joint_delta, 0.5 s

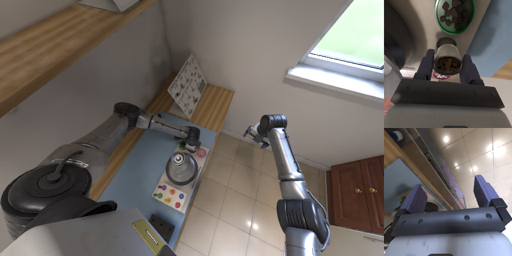R joints 58 5 -58 57 49 -93 41, 628 -45 1030, 0 0 -100, 0 -100 0, 94. L joints 47 42 -87 97 53 -68 -12, 425 216 879, 0 0 -100, 96 29 0, 51. Torso joints 613. Base. Camera 209 41 1663, 36 30 -88, 64 -77 0

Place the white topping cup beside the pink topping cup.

L496499497499497504495498 B500500500
